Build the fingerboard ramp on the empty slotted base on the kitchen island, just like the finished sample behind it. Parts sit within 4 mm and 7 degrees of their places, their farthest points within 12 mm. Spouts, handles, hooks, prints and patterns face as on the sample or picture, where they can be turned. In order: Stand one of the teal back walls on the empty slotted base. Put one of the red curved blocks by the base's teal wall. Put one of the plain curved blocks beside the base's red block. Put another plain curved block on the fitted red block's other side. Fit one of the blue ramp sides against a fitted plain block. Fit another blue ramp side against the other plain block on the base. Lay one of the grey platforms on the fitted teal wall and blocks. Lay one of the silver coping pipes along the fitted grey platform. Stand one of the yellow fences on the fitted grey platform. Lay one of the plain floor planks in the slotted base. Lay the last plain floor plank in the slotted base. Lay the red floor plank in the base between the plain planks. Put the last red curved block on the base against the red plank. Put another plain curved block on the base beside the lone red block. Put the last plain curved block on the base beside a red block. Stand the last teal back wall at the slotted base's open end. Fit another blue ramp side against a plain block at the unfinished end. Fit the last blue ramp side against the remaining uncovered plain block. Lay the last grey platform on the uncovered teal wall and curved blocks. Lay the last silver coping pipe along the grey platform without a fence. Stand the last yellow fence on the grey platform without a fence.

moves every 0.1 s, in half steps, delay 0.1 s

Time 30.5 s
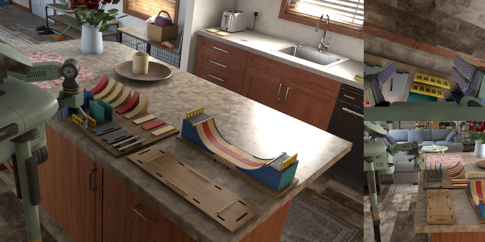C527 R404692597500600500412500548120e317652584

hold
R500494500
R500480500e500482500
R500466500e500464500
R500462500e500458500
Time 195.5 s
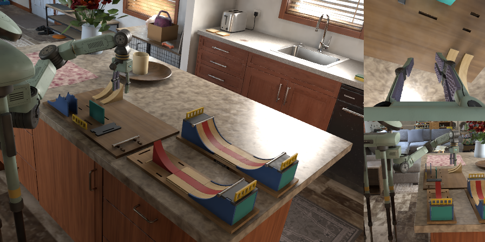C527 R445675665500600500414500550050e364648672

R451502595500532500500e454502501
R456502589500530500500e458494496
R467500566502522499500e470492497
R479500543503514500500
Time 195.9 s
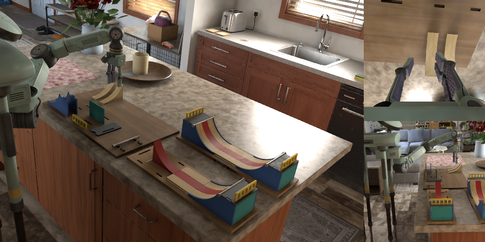C527 R436675684500600499426501568050e354647672

R490502520503508500500
hold
hold
hold
R500512500
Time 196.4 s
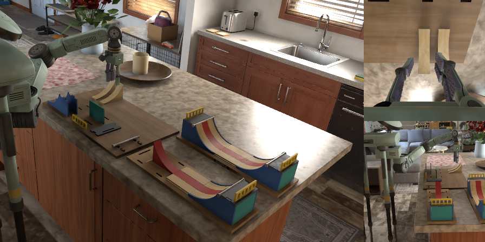C527 R434675688500600500430500571050e351647672

R500526500
R500548500
R499564498
R500572500
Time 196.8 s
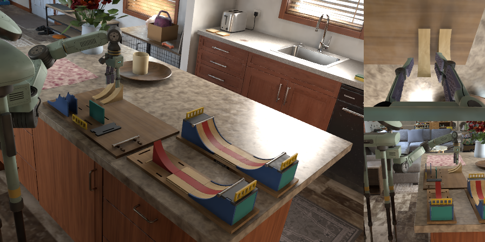C527 R434680688500600500430500571050e350650673

R500572500
R500556500
R499536498
R499516498
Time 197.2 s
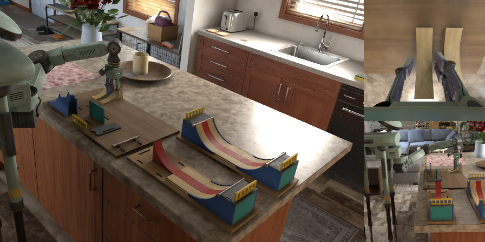C527 R434693688500600500430500571050e348657676

R500506500
hold
R500500500500500500460
R500500500498500501460
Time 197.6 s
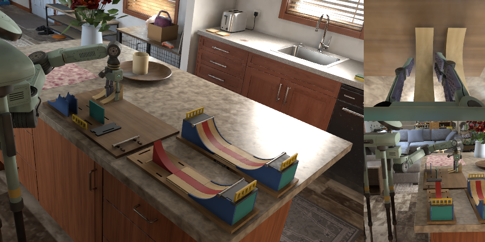C527 R434697688500600500430500571050e347658676

R500500500500500500460
R500500500500500500460
R500500500500500500463
hold
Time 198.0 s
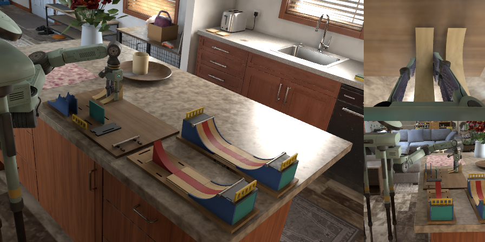C527 R434697688500600500430500571036e347658676

hold
hold
hold
hold
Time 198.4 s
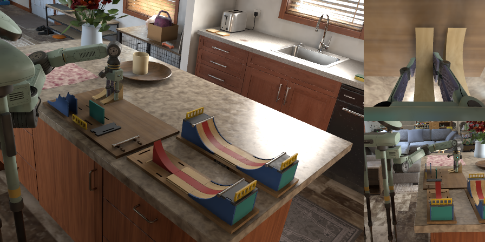C527 R434697688500600500430500571036e347658676

R502486499
R506472491500498500500
R517468473500490500500
R529474452500482500500
R546478427502474499500
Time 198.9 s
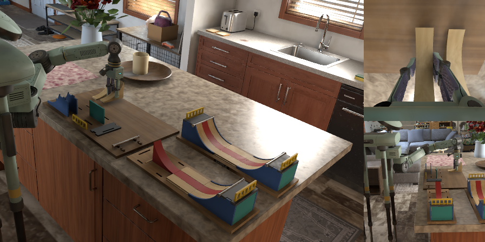C527 R435693687500600500429500570036e349656675

R557482411502470499500
R561484403500468500500
R561486401499466498500
R561486401500464497500
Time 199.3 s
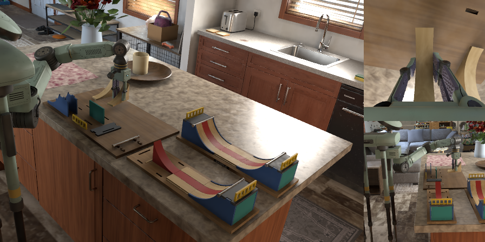C527 R444689671500600501417499556036e359650673

R561484401502464499500
R561484403500466500500
R561484403499466498500e578488475
R561486403500466497500e580490471
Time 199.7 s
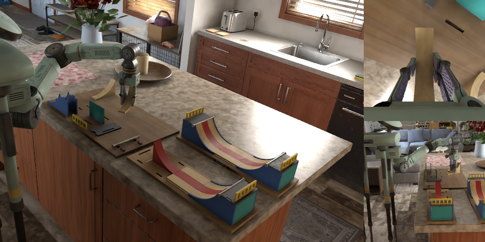C527 R458685648500600502405499530036e373643669

R559486405502466499500e581488465
R561484403502466499500e589498462
R561484403502466499500e587500456
R563486399499464498500
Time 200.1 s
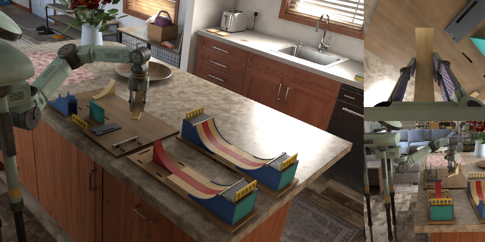C527 R471682628500600503400499506036e390641662

R561484401502464499500
R559482402502466499500e584502436
R559484405502466499500e584510431
R562488402499466498500
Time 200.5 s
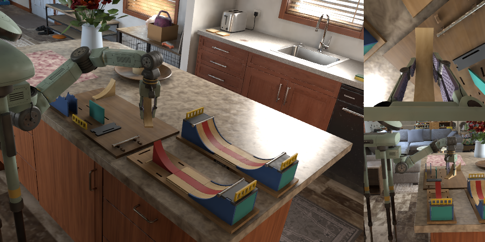C527 R483679607499600504402499481036e408640649

R561486403502466499500
R561482401502466499500
R561484403502466499500
R561484403500466497500
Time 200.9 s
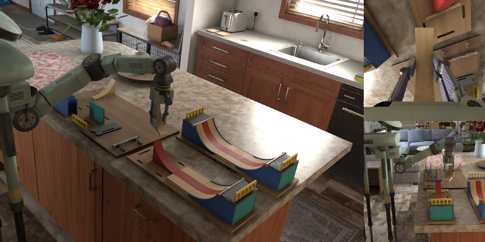C527 R496676587497600504410499457036e424640630

R560484406500466497500
R556486414502470499500
R547494426502474499500
R532516449502482499500
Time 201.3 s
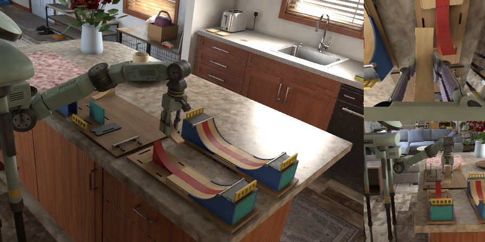C527 R508673567496600504422499437036e434641603

R519540471500490497500
R511570492499496498500
R504582499
R501574502
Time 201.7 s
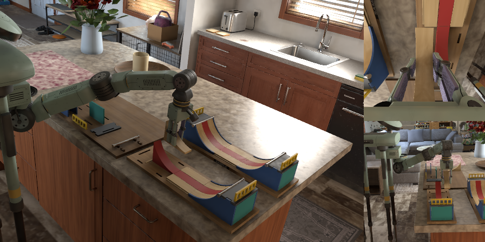C527 R513681559497600504428500430036e437646595

R498548501
R500522500
hold
R500500500
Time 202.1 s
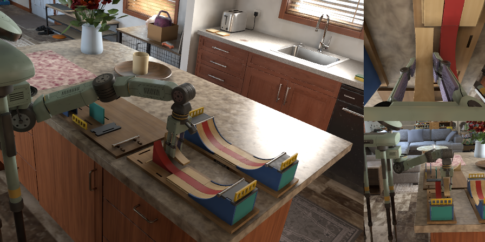C527 R513692560496600503428500430036e438650602

hold
hold
R500510500
R500520500
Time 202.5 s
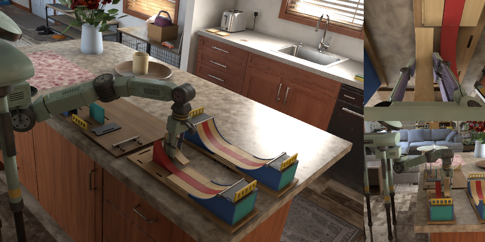C527 R513692560496600503428500430036e438650602

R503520498
R506510495
R504504495497500500500
R499504498495500496500
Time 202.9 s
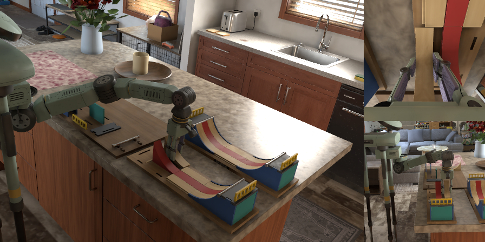C527 R514696559496600503428500430036e439652602

R498504501495500494500
R498504501496500495500
hold
R500502500498500501510
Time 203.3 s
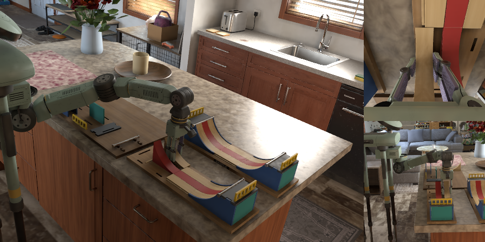C527 R513697559499600500428500430036e438652606

R501500502500500500506
hold
hold
hold
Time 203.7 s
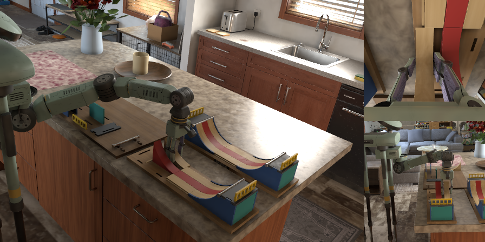C527 R513697559500600500428500430042e438652606

hold
R500486500
R500466500
R499436498
R497416500
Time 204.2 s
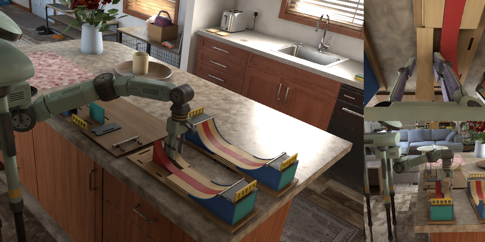C527 R514692559499600500428500430042e438650605

R495408506500502500500
R490414517500506500508
R476440538500512500500
R461472558500518500500
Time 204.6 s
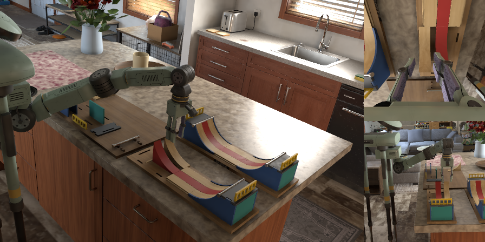C527 R512674561500600500426500432045e436644599

R447492583500524500500
R441500593500528500500
R437502596501532502500
R437504596501532502500
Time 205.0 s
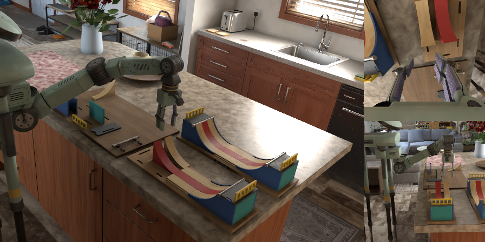C527 R501672578501600500416500446050e429639619

R436504599500532503500
R436504599500530503500
R435504597500530503500e430502584
R433506598501532502500
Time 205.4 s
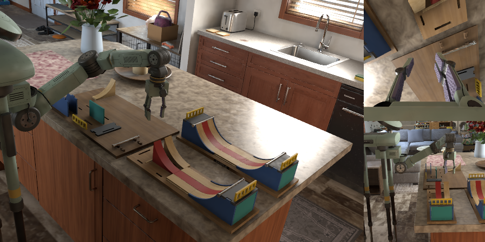C527 R488672598500600500406500466050e416639639

R435504597501532502500
R436504599500532503500
R438504598500530503500
R438504598498530501500
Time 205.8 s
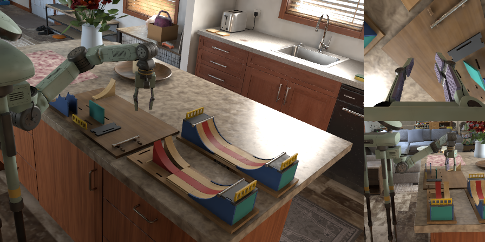C527 R475673618500600500401500488050e401641655

R436504599500532500500
R438504595501532502500
R438504595501530502500e427520536
R438502595501530502500e417500526
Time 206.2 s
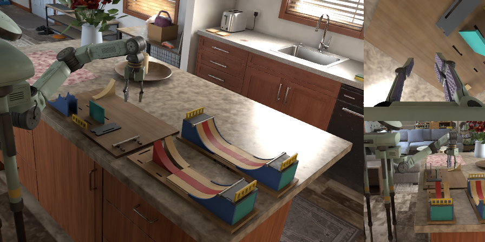C527 R462674638500600500401500511050e386646666

R438502595501530502500e419500522
R437500596501532502500e419496515
R437504596498532501500e421498511
R436502599500530500500e428504510
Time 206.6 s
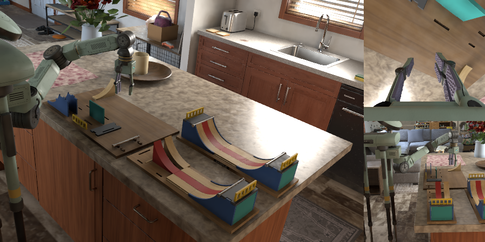C527 R450674658500600500405500532050e369647671

R437502596501530502500e435502506
R438502595501532502500e437498499
R437502596501532502500e444502499
R438502595500530500500e449500498
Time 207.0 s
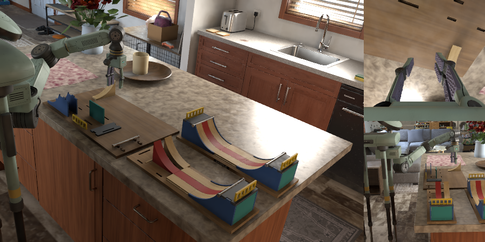C527 R437674678500600500415500552050e354647672

R441502593500530500500e454494494
R445502585501528502500e464496494
R459502562503520500500
R475502541503512500500
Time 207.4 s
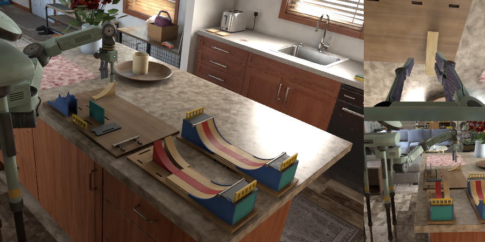C527 R425675696500600499427500568050e345647672

R489500518500506500500
hold
hold
hold
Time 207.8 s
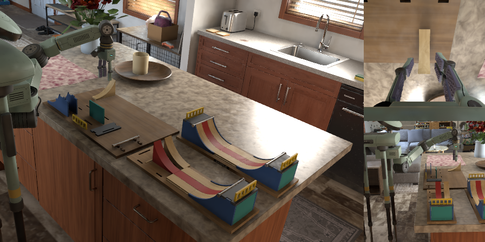C527 R422675700500600499430501571050e344648672

R502512499
R502526499
R500548500
R498566501
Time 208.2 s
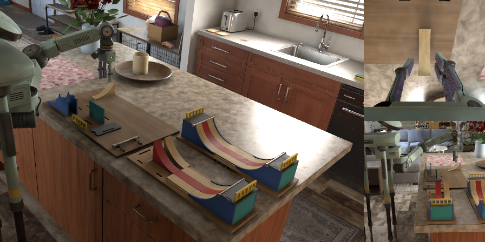C527 R423678700500600500430500571050e343649672

R498576501
R500572500
R502556499
R500536500
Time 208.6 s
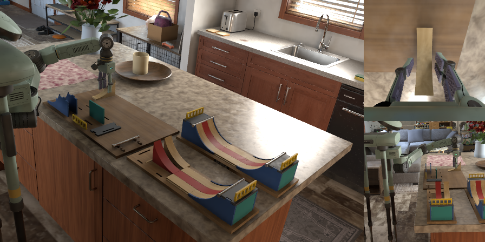C527 R422693700500600500430500571050e340657674

R500518500
R499506498
hold
R500500500500500500460
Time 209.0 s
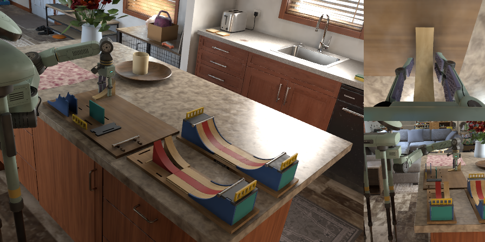C527 R422697699500600500430500571050e339659675

R500500500500500500460
R500500500500502500460
R500498500500502500460
R500500500500500500462
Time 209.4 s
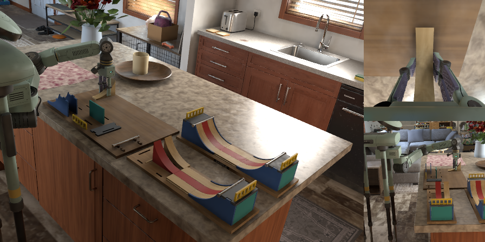C527 R422697699500600500430500572037e339659675

hold
hold
hold
hold
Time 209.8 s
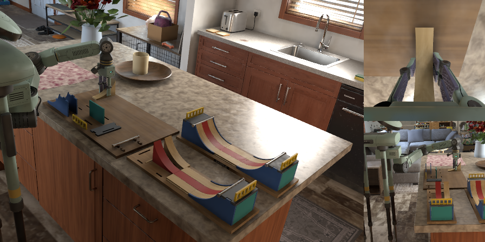C527 R422697699500600500430500571036e339659675

hold
R502486499
R504472492500498500500
R513466471502492499500
R524472448502484499500
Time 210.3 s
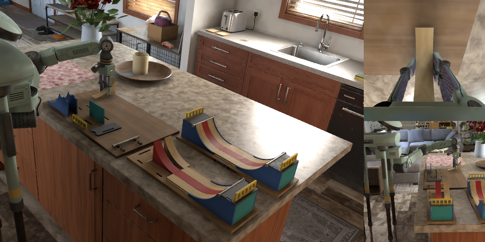C527 R423694699500600500430500571036e339658675

R534478425500478500500
R541480408500474500500
R546482397500472500500
R546482394500470500500
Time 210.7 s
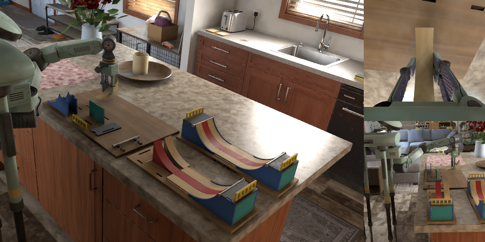C527 R429689685500600501420500560036e343653674

R546482394499470498500
R546482397499472498500e541458485
R546482397500472500500
R544482398500472500500e559474489
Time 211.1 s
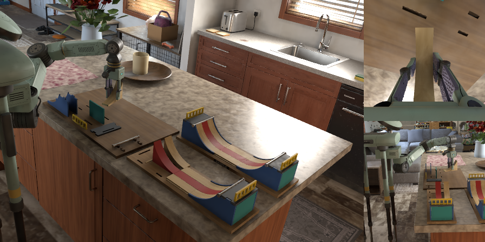C527 R439685663500600501409500542036e351645671

R546482397499470498500e567490493
R548482396499470498500e577500493
R546482397502470499500e582496487
R546482400502472499500e579486479
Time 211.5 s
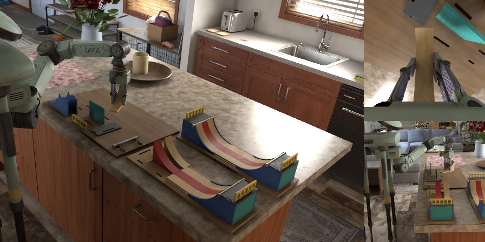C527 R448682641500600502402500522036e365641669

R546482397500470500500e585490475
R548482396500470500500e588492468
R546484397500470500500e593502464
R546482397502470499500e587492456
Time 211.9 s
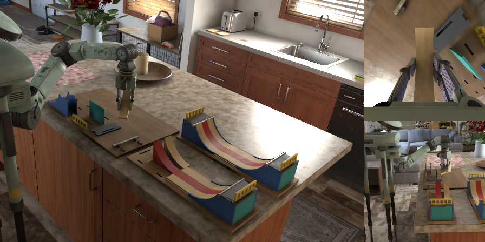C527 R457678620499600503400499502036e383639663

R546482397500470497500e587492449
R546482397500472497500e585494443
R544484398500472500500e577490436
R546482397500470500500e578492428
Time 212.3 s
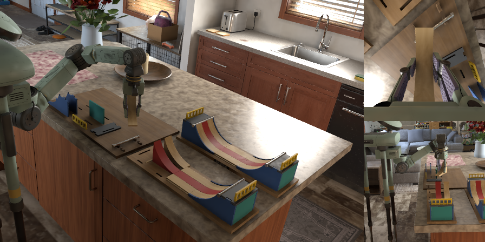C527 R467675599499600504402500480036e401638653

R546482397500470500500e578500423
R546482397500472497500e570496416
R544484398500472497500
R544482398502472499500
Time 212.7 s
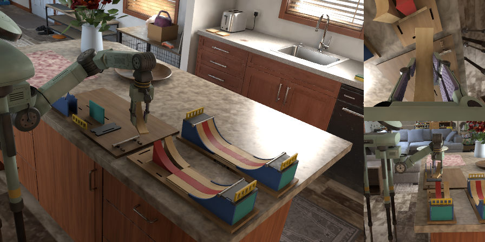C527 R476671577498600504408499460036e417637636

R546482397500470500500
R548482396499470498500
R543482404500472497500
R540484409500476497500
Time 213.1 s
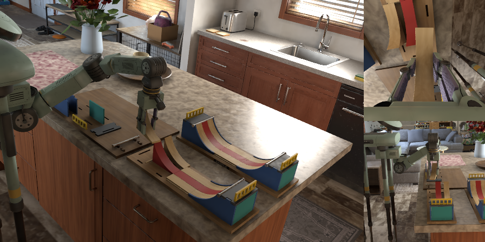C527 R485668556496600504419499442036e427634615

R532500429502480499500
R523522453500486500500
R515554479
R505582494499498498500
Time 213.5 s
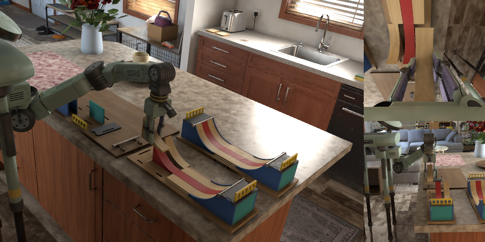C527 R492668540496600504428500431036e432636597

R501596502
R500592500
R500574500
R501548502
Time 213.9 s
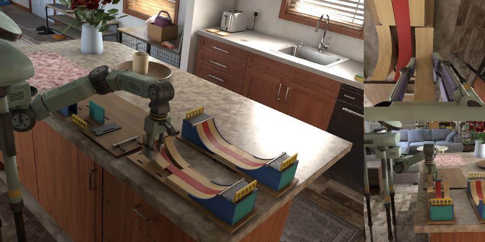C527 R493684540496600504429500430036e435643603

R500522500
hold
R500498500
hold
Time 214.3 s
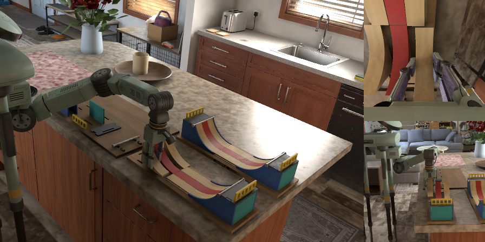C527 R493692540496600504429500430036e436645605

hold
hold
R500510500
R500520500
R503520498
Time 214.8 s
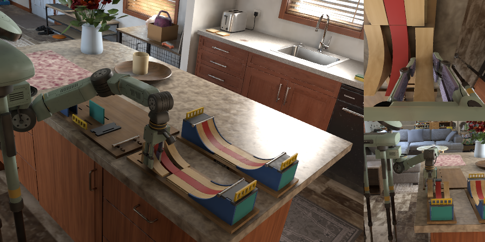C527 R493694540496600504429500430036e436646605

R505510494497500500500
R504506495496500498500
R500506500496500495500
R498506501496500495500
